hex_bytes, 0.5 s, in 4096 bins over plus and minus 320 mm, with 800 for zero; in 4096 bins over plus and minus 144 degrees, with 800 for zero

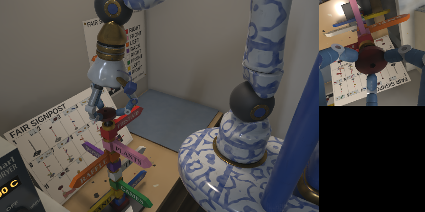R -131 329 471, -17 98 -6, -97 -18 -14, 44, tips 0 -31 133, 25 14 133, -25 15 133. Base. Camera 715, 0 54 84, 100 -1 0

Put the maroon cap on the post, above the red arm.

8017FC81D800800800CB9800800800800800800800800800800800800
